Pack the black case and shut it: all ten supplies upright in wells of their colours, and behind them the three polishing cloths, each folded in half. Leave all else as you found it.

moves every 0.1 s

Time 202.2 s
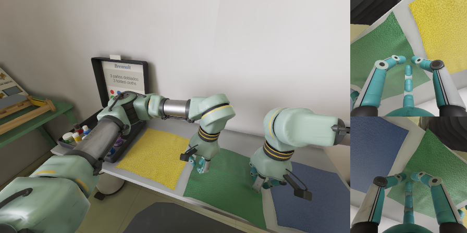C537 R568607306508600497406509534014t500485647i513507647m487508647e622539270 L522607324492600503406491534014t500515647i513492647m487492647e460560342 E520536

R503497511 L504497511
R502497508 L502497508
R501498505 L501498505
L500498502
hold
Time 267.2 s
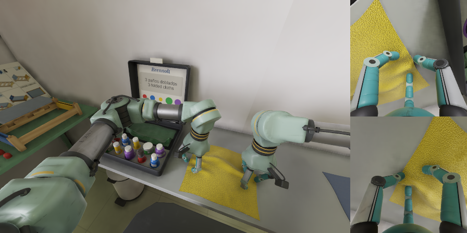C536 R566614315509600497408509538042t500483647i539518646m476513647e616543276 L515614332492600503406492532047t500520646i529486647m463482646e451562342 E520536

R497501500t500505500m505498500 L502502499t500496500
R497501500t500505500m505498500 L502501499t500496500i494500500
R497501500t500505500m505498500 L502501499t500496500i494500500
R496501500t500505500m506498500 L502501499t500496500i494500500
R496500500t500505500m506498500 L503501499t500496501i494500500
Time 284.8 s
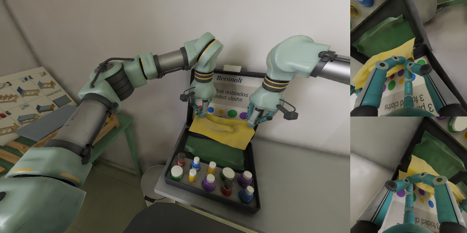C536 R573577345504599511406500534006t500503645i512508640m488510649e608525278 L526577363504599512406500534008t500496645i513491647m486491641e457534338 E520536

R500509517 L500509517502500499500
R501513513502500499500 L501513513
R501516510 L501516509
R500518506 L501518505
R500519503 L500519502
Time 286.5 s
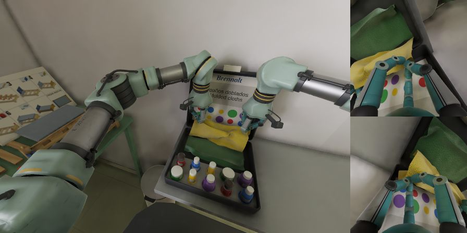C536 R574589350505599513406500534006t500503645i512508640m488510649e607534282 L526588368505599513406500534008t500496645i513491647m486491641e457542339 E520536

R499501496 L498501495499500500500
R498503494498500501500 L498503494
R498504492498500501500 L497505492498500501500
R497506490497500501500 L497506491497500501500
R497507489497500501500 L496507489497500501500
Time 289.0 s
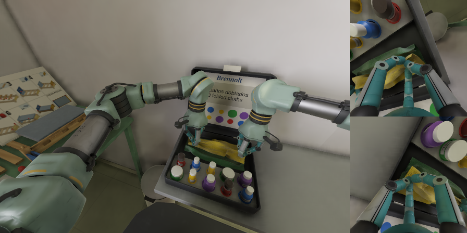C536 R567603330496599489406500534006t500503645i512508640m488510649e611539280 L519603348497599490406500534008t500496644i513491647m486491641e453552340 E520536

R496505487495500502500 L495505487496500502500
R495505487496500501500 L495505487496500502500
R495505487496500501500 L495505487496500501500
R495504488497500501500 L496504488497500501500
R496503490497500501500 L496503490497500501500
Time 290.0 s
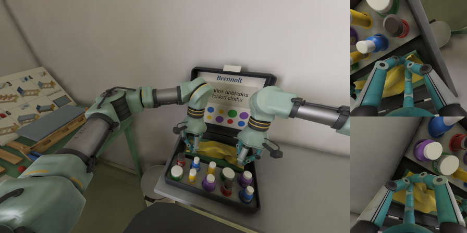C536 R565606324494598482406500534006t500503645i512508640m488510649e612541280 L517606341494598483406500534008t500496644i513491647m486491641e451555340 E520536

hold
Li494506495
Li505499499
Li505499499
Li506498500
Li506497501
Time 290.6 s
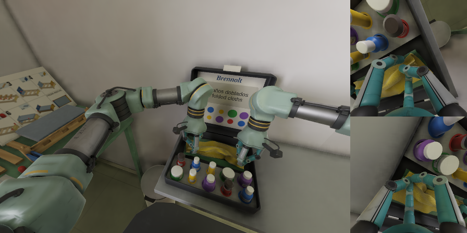C536 R565606324494598481406500534006t500503645i512508640m488510649e612541280 L517606341494598483406500534018t500483636i517490646m488494640e451555340 E520536

hold
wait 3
R500498499 L500498499
R500497499501500500500 L500497499
R500495500 L500495500501500499500
R501493502502500500500 L500493502
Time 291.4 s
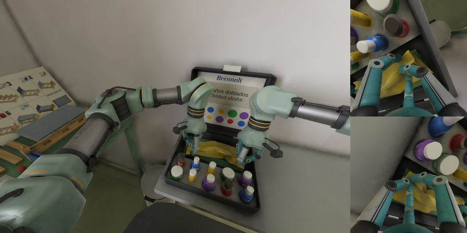C536 R565606324494598482406500534006t500503645i512508640m488510649e612541280 L517606341494598483406500534021t500483635i521488647m488494639e452555340 E520536

R501490503503500499500 L501490503502500499500
R501489504503500499500 L501489504503500499500
R501487505503500499500 L502487505503500499500
R502487505503500499500 L502487505504500499500
R502486505504500499500 L502487506
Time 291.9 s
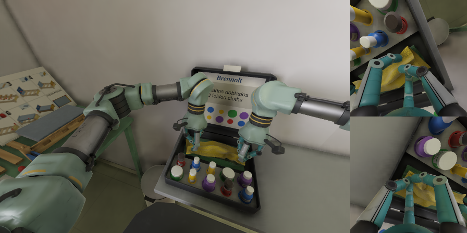C536 R565602326495599485406500534006t500503645i512508640m488510649e612538279 L518602343495599486406500534021t500483635i521488647m488494639e451552340 E520536

R502487505504500499500 L501487505503499499500
R502488504504500499500 L501488505503499499500
R501490504 L501489503
R501492502 L501492502502500499500
R500494501 L500494501
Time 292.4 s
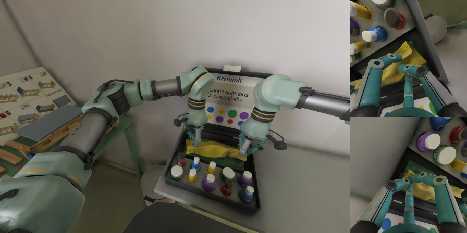C536 R566598328496599490406500534006t500503645i512508640m488510649e612536279 L518598345496599489406500533021t500483635i521488647m488494639e452549340 E520536

R500496500501500500500
hold
hold
hold
Lt500514506i493504500m497498507
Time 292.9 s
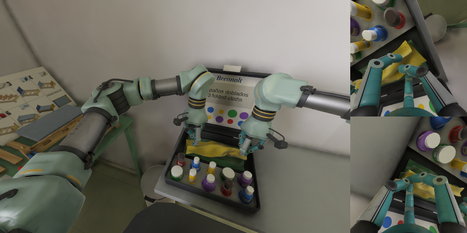C536 R566598329496599490406499534006t500503645i512508640m488510649e612535279 L518598346497599490406500533020t500483636i521488647m488494640e451549340 E520536

L500499499t500538511i501500500m490494507
Lt500542510i506497499m487491505
Lt500528505m490493502
Lt500514501i505497500
Lt500505499
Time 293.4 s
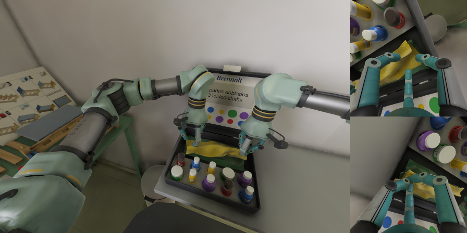C536 R566598329496599490406499534006t500503645i512508640m488510649e612535278 L518598346497599490406500533041t500527647i525486646m475485647e452549340 E520536

Lt500503499
Lt500503500
Lt500502501
L500500498
L500501498501500500500
L500502497
L500502497
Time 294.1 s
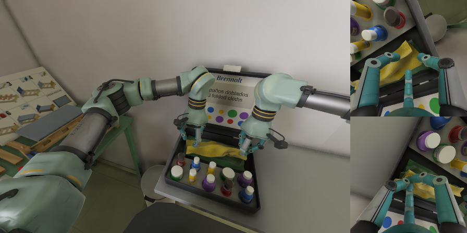C536 R566598329496599490406499534006t500503645i512508640m488510649e612535278 L519598346497599490406500533043t500530647i526485647m475485647e452549340 E520536

L500502497
hold
L500501498
L500500498
hold
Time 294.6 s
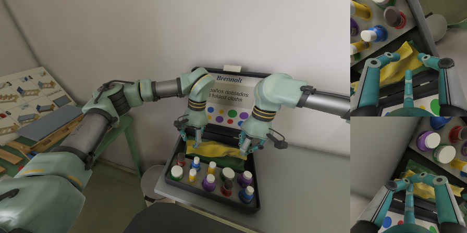C536 R566598329496599490406499534006t500503645i512508640m488510649e612535278 L519599345497600491406500533043t500530647i526485647m475485647e452550340 E520536

hold
L500500498
L500501498
L499503499
L499505499
L499508499
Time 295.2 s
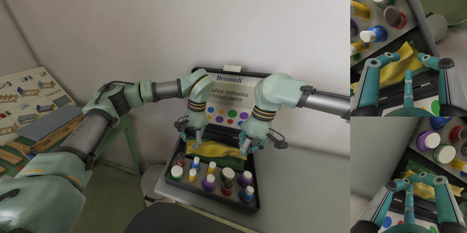C536 R566598329496599490406499534006t500503645i512508640m488510649e612535279 L519600345497600491406500533043t500530647i526485647m475485647e452551340 E520536

L499510498
L500511498
L500511498
L500512499
L500512498500501500500
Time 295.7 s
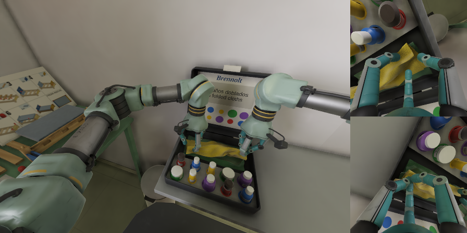C536 R566598329496599490406499534006t500503645i512508640m488510649e612535278 L519605345497600491406500533043t500530647i526485647m475485647e451554340 E520536

L499511498
L499508498
L499506499
hold
L500502499
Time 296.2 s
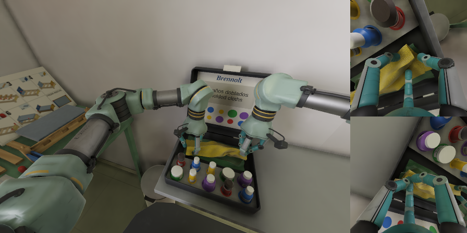C536 R566598329496599490406499534006t500503645i512508640m488510649e612535278 L519609344497599490406500534043t500530647i526485647m475485647e451556340 E520536

hold
hold
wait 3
L499499499
L499500499500499500500
hold
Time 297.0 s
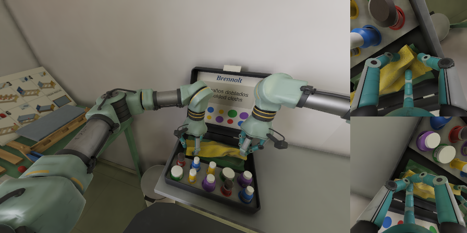C536 R566598329496599490406499534006t500503645i512508640m488510649e612535279 L519609344497599490406500534043t500530647i526485647m475485647e451557340 E520536

hold
hold
Li495503501m505503501
hold
hold
Li495503501m504503501
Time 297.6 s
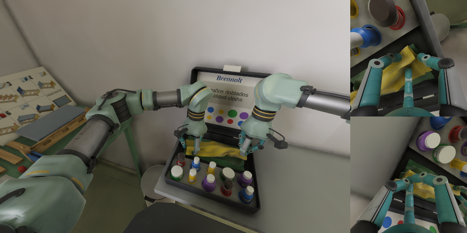C536 R566598329496599490406499534006t500503645i512508640m488510649e612535279 L519609344497599490406500533037t500530647i522488648m479487648e451557340 E520536

Li495503501m505503501
Li495503501
Li494504499m506504499
Li493504498m507504498
Li492504498m507504498
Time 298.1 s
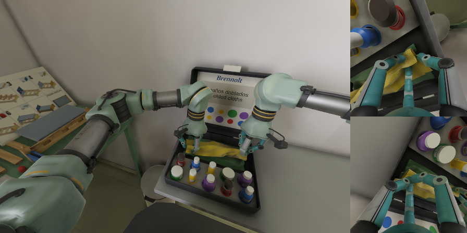C536 R566598329496599490406499534006t500503645i512508640m488510649e612535279 L519609344497599490406500533026t500530647i514492648m486492648e451557340 E520536

L500499499i493504498m507504498
Li494504498m507504498
hold
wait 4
L499497499
R500498500 L500496500
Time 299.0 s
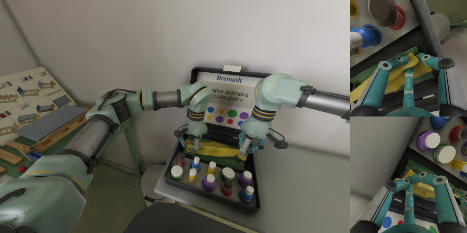C536 R566598329496599490406499534006t500503645i512508640m488510649e612535279 L519609344497599490406500533016t500530647i509496647m492496647e451557340 E520536

R500497500501500499500 L500493501
R500495501 L500490502501500500500
R500494501 L500486502e501495499
R500493502501500499500 L500482502502500499500
R500492502502500499500 L500480503
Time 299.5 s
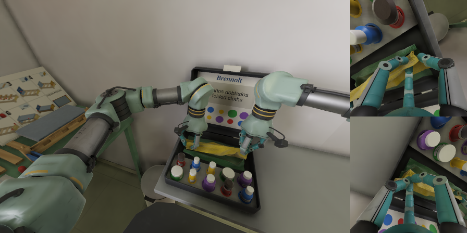C536 R566596329497600491406500534006t500503645i512508640m488510649e611535279 L519606345497600491406500533016t500530647i509496647m492496646e452555340 E520536

R501490503 L501479504502501499500
R501489503502500499500 L501478505502500499500
R501489504502500499500 L501479504502500499500
R501488504502500499500 L501479505502500499500
R501488504502500499500 L501479505
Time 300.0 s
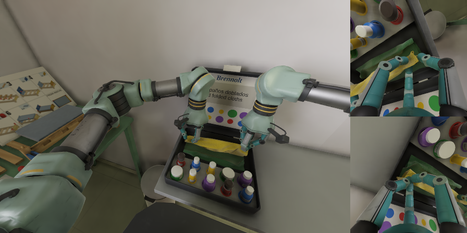C536 R567593331498600494406500534006t500503645i512508640m488510649e611532279 L519598348498600494406500533016t500530647i509496647m492496646e452550340 E520536

R502487504502500499500 L501479506502500500500
R502487505503500499500 L501479506503500499500
R502486505504500499500 L502479506504500499500
R502486506504500499500 L502479506504500499500
R502485506504500499500 L502479507504500499500
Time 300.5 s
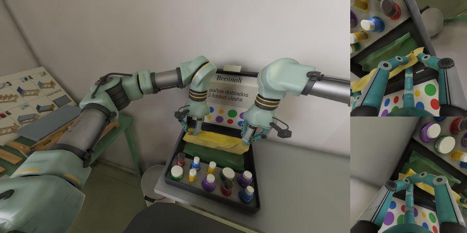C536 R568588333499600497406500533006t500503645i512508640m488510649e610530278 L520590350499600498406500534016t500530647i509496647m492496646e452544339 E520536

R502484506503500499500 L502480507503500499500
R502484507503500499500 L502480507503500499500
R502483507503500499500 L502481507503500499500
R503483507503500498500 L502480507504500499500
R503483507503500498500 L502481507
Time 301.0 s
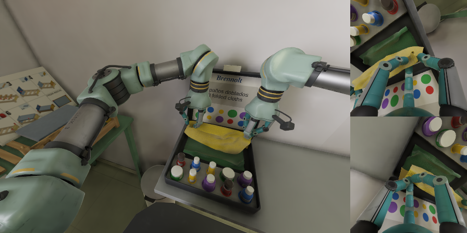C536 R569582337501600502406500534006t500503645i512508640m488510649e609527278 L521583354500600502406500533016t500530647i509496647m492496646e453539339 E520536

R502485506503500499500 L502482506503500499500
R502487505503500499500 L501485505
R501490503 L501489504502500499500
R501493502 L500492502
L500495501
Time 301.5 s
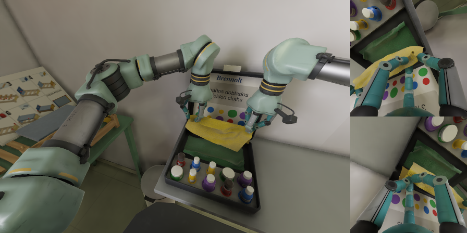C536 R570578339502600505406500534006t500503645i512508640m488510649e608524278 L522578356502600505406500533016t500530647i509496647m492496646e454535338 E520536

hold
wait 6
L500499499
R500498500 L500500500
R501498501 L501502501
R501498502501500500500 L502505502501500500500
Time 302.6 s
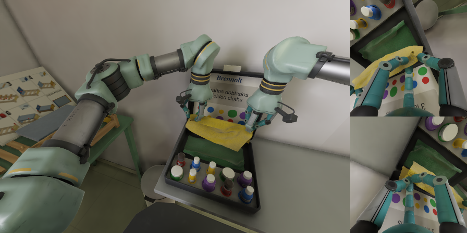C536 R570578340502600505406500534006t500503645i512508640m488510649e608524278 L522578357502600505406500533016t500530647i509496647m492496646e454535338 E520536

R502499504 L503507503
R503499505 L504509504502500499500
R504499506502500499500 L505510504
R504498506 L506511505
R504498506 L506511505502500499500
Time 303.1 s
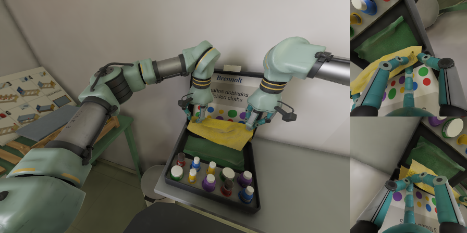C536 R571578342503600506406500534006t500503645i512508640m488510649e607525278 L524582359503600507406500533016t500530647i509497647m492496646e455538338 E520536

R504498506502500500500 L505511506
R504499507 L505511505502500499500
R504499506502500500500 L505511505
R504499506502500499500 L505512505502500499500
R503500506502500499500 L505512506
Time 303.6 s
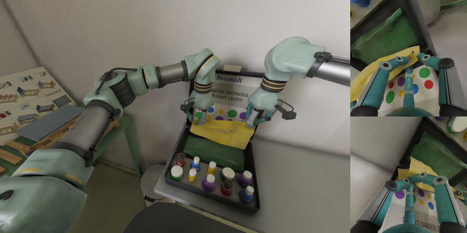C536 R573578345503600509406500534006t500503645i512508640m488510649e607526279 L526587361503600509406500534016t500530647i509497647m492496646e457541339 E520536

R503502507502500499500 L505512505
R503504507 L504512505501500500500
R503507506 L503513503
R503509505501500500500 L502513503
R502511504502500500500 L501511502
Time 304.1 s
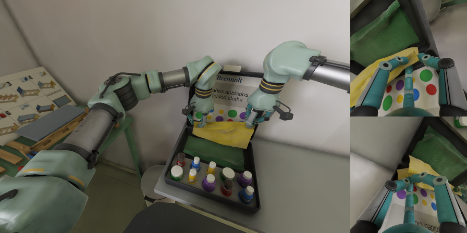C536 R574580348504599510406500534006t500503645i512508640m488510649e607528280 L528593364504599510406500534016t500530647i509497647m492496646e458544339 E520536

R501512503 L500509501
R500513501 L499507500
R500513500 L499505500
R500514498500500500500 L498504500
R499514497 L498503499
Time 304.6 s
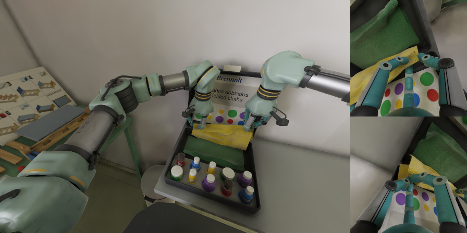C536 R575586349504599511406500534006t500503645i512508640m488510649e608532281 L528596364504599510406500534016t500530647i509497647m492496646e458547339 E520536

R499514497499500500500 L498502499
R499513497 L498501499
R499512497499500500500 L498501499
R499510497
R499507497 L498500499
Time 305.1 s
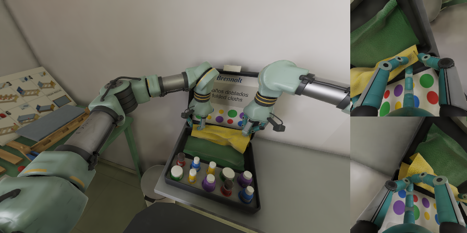C536 R575591348504599510406500533006t500503645i512508640m488510649e608535281 L527597364504599510406500534016t500530647i509497647m492496646e458548340 E520536

R499504498
hold
hold
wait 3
R499499498 L499499498
R499500497 L499500497
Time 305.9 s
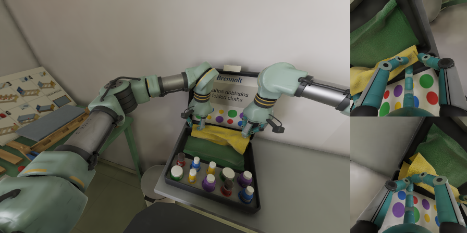C536 R574592348503599510406500533006t500503645i512508640m488510649e609536281 L527597364504599510406500534016t500530647i509497647m492496646e457548340 E520536

R498502496499500500500 L498501496
R498504494 L498502495
R497506492498500501500 L497503494499500500500
R496507490 L496505492498500501500
R496508489498500501500 L496506491
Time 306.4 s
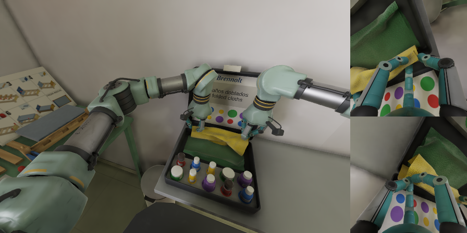C536 R574594346503600508406500534006t500503645i512508640m488510649e610537281 L526598363503600509406500534016t500530647i509497647m492496646e456549340 E520536

R495508488498500501500 L496506490498500501500
R495508488498500501500 L496506491498500501500
R495508488497500501500 L496506491
R495509488 L496506491498500501500
R495509488497500501500 L496507490497500501500
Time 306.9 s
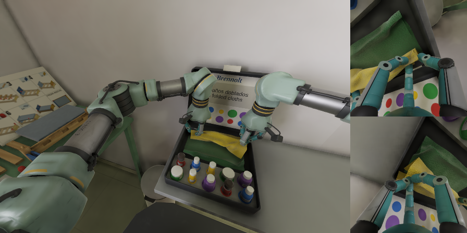C536 R572598341502600505406500533006t500503645i512508640m488510649e611538280 L525601359502600507406500534016t500530647i509497647m492496646e455550340 E520536

R495509488497500501500 L496507491497500501500
R496509489496500501500 L496507491496500501500
R496509489495500501500 L495507491496500501500
R495510489495500502500 L495507491496500501500
R495510489495500502500 L495507491496500501500
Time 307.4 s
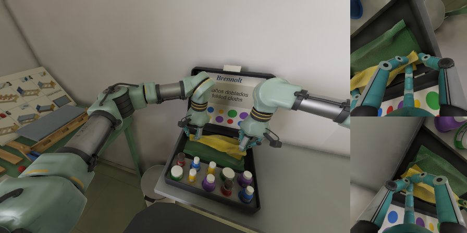C536 R570602337500600500406500534006t500503645i512508640m488510649e611540280 L523604356501600502406500534016t500530647i509497647m492496646e454553340 E520536

R495509488496500502500 L496507491496500501500
R495508488496500502500 L496507491496500501500
R495508488496500501500 L496506491496500502500
R495507488495500501500 L496506490496500502500
R495507487495500501500 L496506490496500502500
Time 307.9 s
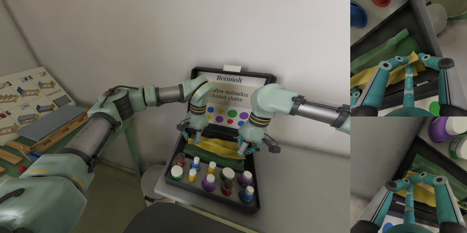C536 R568606333498600494406500534006t500503645i512508640m488510649e612542280 L522607353499600496406500534016t500530647i509497647m492496646e454555340 E520536

R495506487495500502500 L496506490496500501500
R495506487495500502500 L496505491496500501500
R496505488496500502500 L496504492496500501500
R496504489497500501500 L497503493496500501500
R497503492498500501500 L498502494497500501500
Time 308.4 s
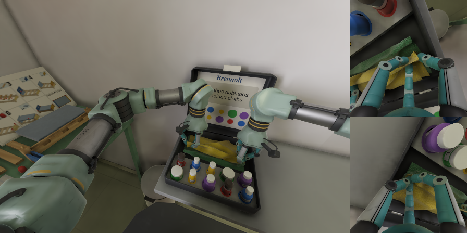C536 R567609328496599488406500534006t500503645i512508640m488510649e612543280 L520610350497600491406500534016t500530647i509497647m492497646e453556340 E520536

L498501495
R498500497499500500500
R499499498
R499499498
hold
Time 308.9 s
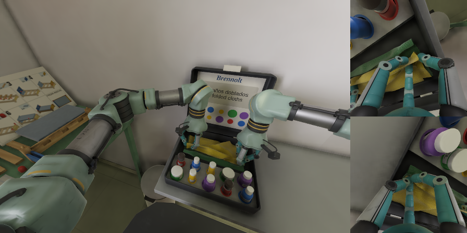C536 R566609327496599487406500534006t500503645i512508640m488510649e612543280 L520610349496599489406500534016t500530647i509497647m492497646e453557340 E520536

hold
Li499499500m499499500
Li504496500
hold
Li504497500m500499500
Li505497500
Li505497499
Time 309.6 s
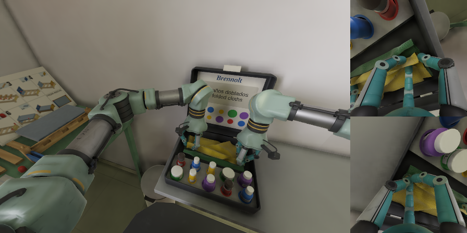C536 R566609327496599487406500534006t500503645i512508640m488510649e612543280 L520610349496599489406500534020t500530647i513493647m492495646e453557340 E520536

Li505497499
Li505497499
Li506496500
Li507496501
Li508496501
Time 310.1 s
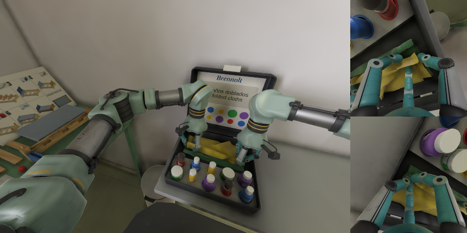C536 R566609327496599487406500534006t500503645i512508640m488510649e612543280 L520610349496599489406500534027t500530647i521488646m492495647e453557340 E520536

Li506496501
hold
hold
Rt500513491
Rt500505495i501500502m519486487 L499499498499500500500i501500500
R499499498499500501500t500489500i504501505m505494494 L499499497499500501500
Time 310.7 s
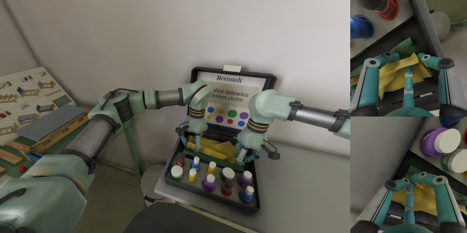C536 R566609327496599487406500534005t500502644i513508641m488509648e612543280 L520610348496599489406500534032t500530647i527484647m492495647e453557340 E520536

R499499497t500478502i505502506m495500498 L498499495498500501500
R499499496498500501500t500477502m493503498 L497498494498500501500
R499498496498500501500t500481502m492505500 L497498493497500501500
R499498496497500501500t500492501i501501501m496502501 L496498492497500501500
R500499496t500494502 L497498492497500501500
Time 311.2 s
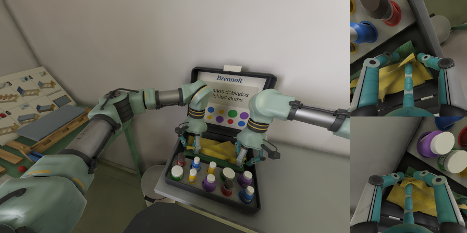C536 R565609326494599484406500533026t500480645i518510646m481511646e612543280 L519610346495599485406500534032t500530647i528484647m491495647e453557340 E520536

R500500495497500501500 L497498491497500502500
R500500494t500495502 L497498491496500502500
R500500495498500501500 L497498492
R501500495498500501500t500495502 L498499494497500501500
R501500496 L498499495
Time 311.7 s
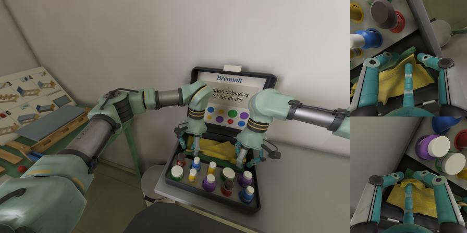C536 R565609325493598481406500533026t500480646i518511647m482510647e612543280 L518610344493598481406500534032t500530647i528484647m491495647e453557340 E520536

Rt500495502
hold
Rt500495502
hold
Rt500495502
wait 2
R502501496 L500498498
R501501494499501500500 L500497498
R501501490498501500500 L500494498
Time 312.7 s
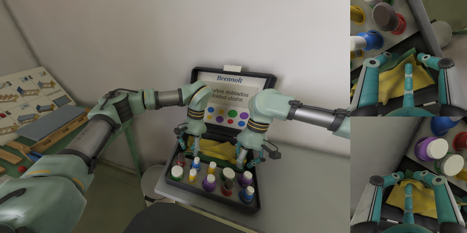C536 R565609324493598480406500533026t500480647i518511647m482510647e612543280 L517610343493598481406500534032t500530647i528484647m491495647e453557340 E520536

R500500488497501501500 L501491499
R501494490t500494502 L501487500501500500500
R502487494500500500500 L501483500502500499500
R503480498503500499500 L501479500503500499500
R503476501504500498500 L500476500503500499500
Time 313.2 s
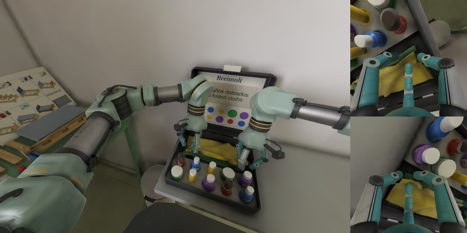C536 R565605322493598479406500533028t500476648i518511647m482510647e613541279 L518604343494598483406500534032t500530647i528484647m491495647e453554340 E520536

R502474502505501498500 L500475499503500499500e499488499
R501473502505501498500t500501499 L499474499504500499500e500488500
R500473502506500498500t500504499 L498474498505500498500
R500472502507500498500t500504499 L497473498506500498500
R500474501507500497500t500503499 L496474497507500497500
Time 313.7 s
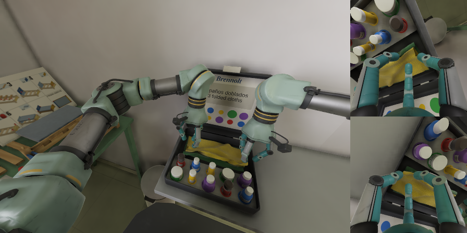C536 R565596323495599487406500534027t500478647i518511647m482510647e613534277 L517596343496599488406500534032t500530647i528484647m491495647e451549340 E520536

R500474501508500497500 L496474497507500498500
R500473501508500497500 L496474497507500498500
R500474500507500498500 L496475497506500498500
R500477500506500498500 L497477497506500498500
R500481500505500498500 L497481497505500498500
